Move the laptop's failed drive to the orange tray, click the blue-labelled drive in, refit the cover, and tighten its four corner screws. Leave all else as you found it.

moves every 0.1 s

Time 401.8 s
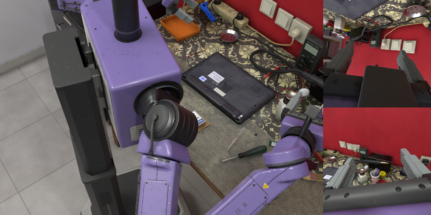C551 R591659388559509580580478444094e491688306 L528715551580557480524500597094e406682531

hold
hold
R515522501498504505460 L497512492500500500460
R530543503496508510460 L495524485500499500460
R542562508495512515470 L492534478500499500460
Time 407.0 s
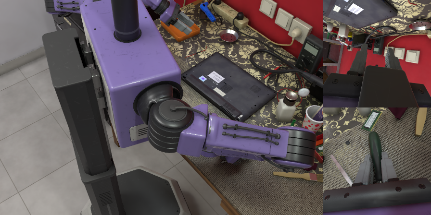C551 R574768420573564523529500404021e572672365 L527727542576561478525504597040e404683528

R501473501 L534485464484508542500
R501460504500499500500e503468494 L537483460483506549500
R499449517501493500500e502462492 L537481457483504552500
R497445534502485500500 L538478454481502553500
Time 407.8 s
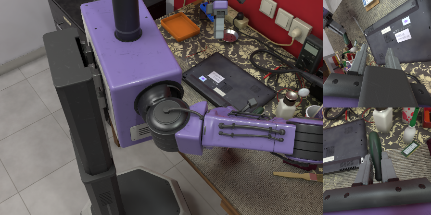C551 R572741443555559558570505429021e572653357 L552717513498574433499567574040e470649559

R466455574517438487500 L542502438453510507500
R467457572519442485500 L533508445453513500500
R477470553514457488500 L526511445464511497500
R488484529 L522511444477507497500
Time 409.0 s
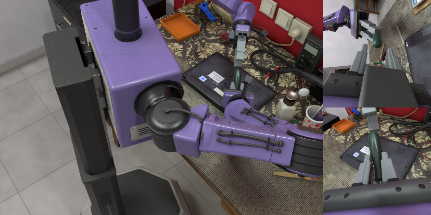C551 R562728465515539591599500484021e571654351 L565722483485532407505595532040e500664548

L490518451
L491516456
L494511467
L495508476e500511498
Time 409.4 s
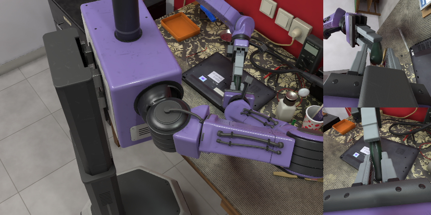C551 R562728465515539591599500484021e571655351 L562727470484531406506595530040e502668546

L497504485
hold
hold
L500500499500500500460
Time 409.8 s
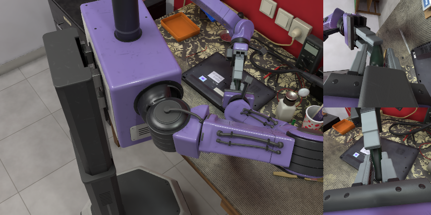C551 R562728465515539591599500484021e571655351 L562727467484531406506595530040e501670545

hold
L500500500
L500500500
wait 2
R500500500500500500521
hold
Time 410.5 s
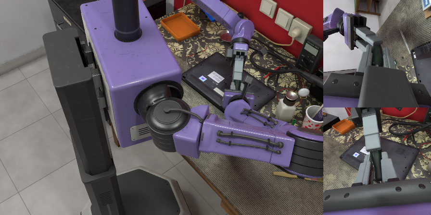C551 R562728465515539591599500484029e571655351 L562727467484531406506595530023e502670545

hold
hold
R499497498
R499493495e498492496
R498487489
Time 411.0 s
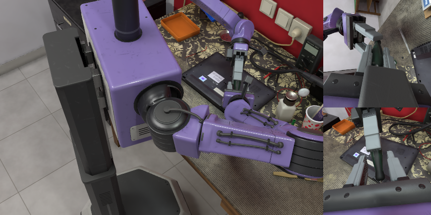C551 R562728464515539591599500484042e571654350 L562727467484531406506595530023e502670545

R497480483
R502475473499498500500 L494497509505500499500
R514476462497496500500 L483492526515500497500
R529483457495493500500 L473489541524501494500
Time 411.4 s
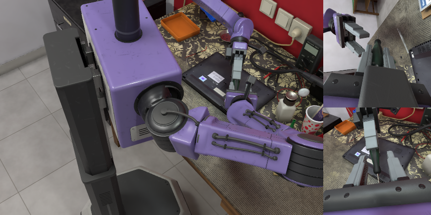C551 R563721457514540591599500485042e566649341 L560727470485535408507594535023e500668547

R542496457492490500500 L467487548530501493500
R554509457490489500500e464543446 L464487549532502493500e469465517
R564518454488488500500 L464489549533502493500e454454517
R569522451488488501500 L463491548534502493500e453459513
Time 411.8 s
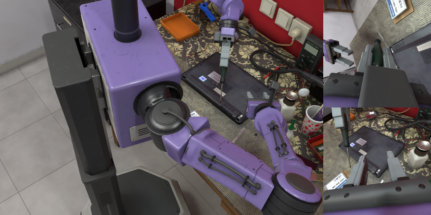C551 R577722445504548588600499496042e556658324 L550723484487564424514577562023e486654555

R569521450489487501500 L462494547534502492500
R559517457491487501500 L459496545535503493500
R539510472 L459500543535503493500
R520505486 L459503542536503494500
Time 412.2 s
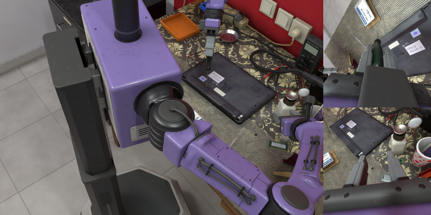C551 R595727432494556582600500508042e555663323 L539722497492585448520553583023e470645558

L459507540536503494500
L461510537534503494500
L465514532531503495500
L473514526525503496500
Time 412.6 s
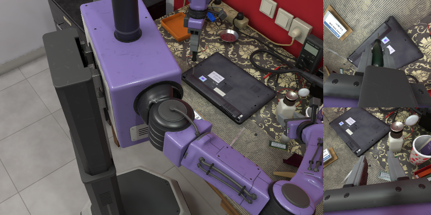C551 R598728430491557581599500510042e556664324 L526725510498599485525515596023e458645559

hold
R501500500 L492506509
hold
hold
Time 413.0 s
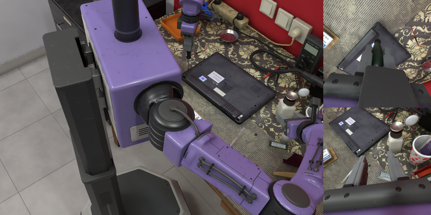C551 R598728430492557581599500510042e556664324 L522727514499600499527501596023e456645559

hold
hold
L497500502501523500500
L495501503501546500500
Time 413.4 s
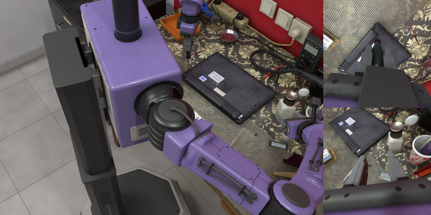C551 R598728430492558581599500510042e556664324 L521727514499600500536501593023e456645559

L496501504500566500500
L498500504500574500500
L501500505500577500500
L502499504500578500500
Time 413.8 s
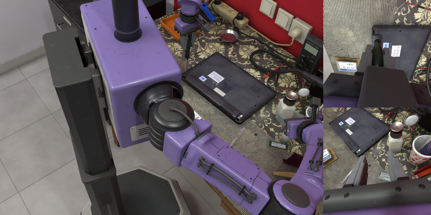C551 R598728430492558581599500510042e556664324 L520728516499600500591500541023e455643558

L503500503500579500500
L504499503500579500500
L504500502499579500500
L504500501500578500500
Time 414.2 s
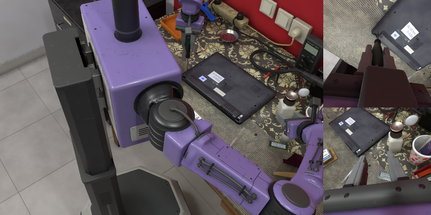C551 R598728430492558581599500510042e556664324 L522728516500600500592500460023e456639557

L504500500500578500500e509486496
L504499499500578500500e511486495
L504499498500579501500e511487496
L504499497500575501500e512486495
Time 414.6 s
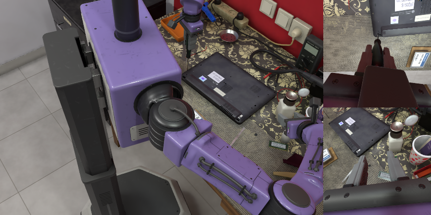C551 R598728430492558581599500510042e556663324 L523728516500600500532500405023e459634556

L503500498500556500500e508489496
L502500499500533500500
hold
hold
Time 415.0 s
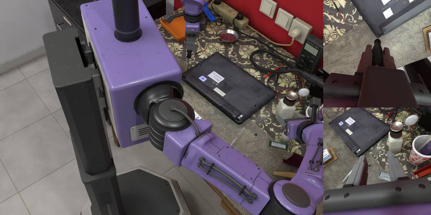C551 R598728430492558581599500510042e556663324 L524728516500600500494500400023e462632555

hold
hold
L499506499499500500500
L498512499
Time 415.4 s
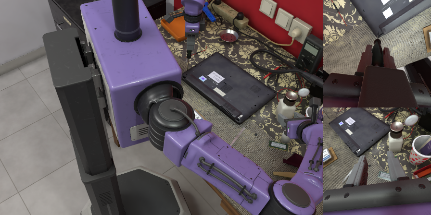C551 R598728430492557581599500510042e556663324 L523728516500600500494500400023e462632555

L498515499
L499513500
L499510500
L500507500
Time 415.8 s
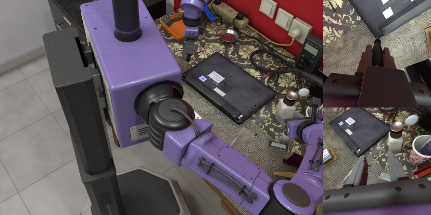C551 R598728430492558581599500510042e556663324 L523733516500600499494499400023e464633555

L500506499
L500505500
hold
hold
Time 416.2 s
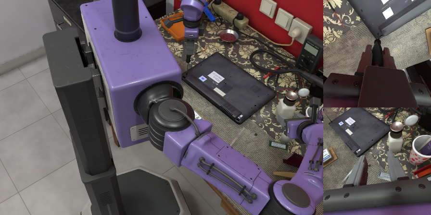C551 R598728430492557581599500510042e556663324 L523734516500600500494500400023e465633555

hold
hold
L500501500500496500500
L499501501500476500500
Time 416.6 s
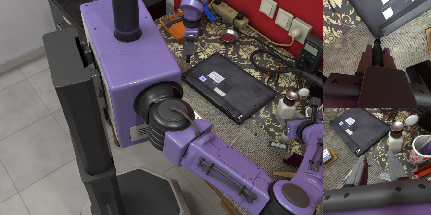C551 R598728430492557581599500510042e556663324 L523734516500600500496500400023e465633555

L498501502500451500500
L497501503500431500500
L496502503500421500500
L495502502500417500500
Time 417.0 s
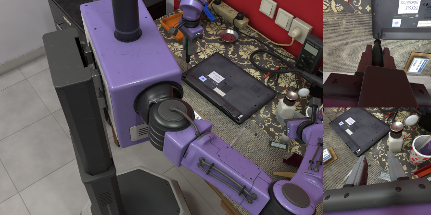C551 R598728430492557581599500510042e556663324 L522734516500600500559500419023e462637557

L495502501500416500500e486522506
L495502500499415500500
L495502499499415500500
L496502498499415500500
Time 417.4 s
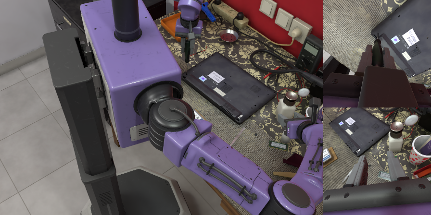C551 R598728430492557581599500510042e556663324 L521734516500600500599500485023e458643558

L496502497499415501500
L497502496500415501500
L498502496500415501500
L499502496500415501500
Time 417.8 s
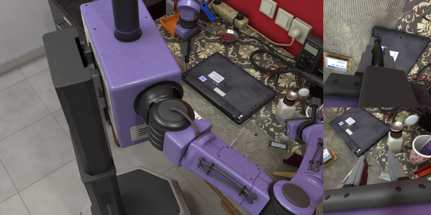C551 R598728430492557581599500510042e556663324 L520734515500600500566500575023e456647559

L500502496500415500500
L501502496500414500500
L502502496500415500500
L503502497500415501500
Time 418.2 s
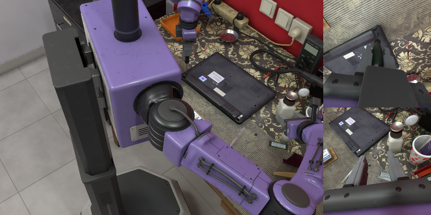C551 R598728430492557581599500510042e556663324 L520734514500600500482500598023e456649559

L503502498500415501500
L504502499500415501500
L504502500500414500500
L503502501500414500500
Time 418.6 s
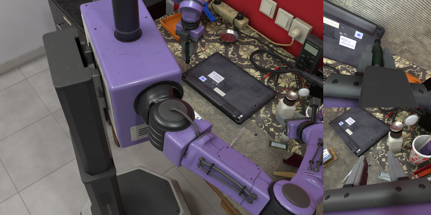C551 R598728430492557581599500510042e556663324 L522734513500600500412500547023e458650560

L503502502500415500500
L503502503500415501500
L503502503499415501500
L502502504500415501500
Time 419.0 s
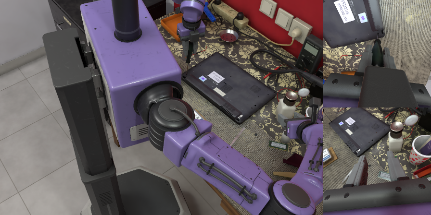C551 R598728430492557581599500510042e556663324 L523734514500600499408500461023e458652560

L501502504500419501500
L500502503500440501500
L500502502500464500500
hold
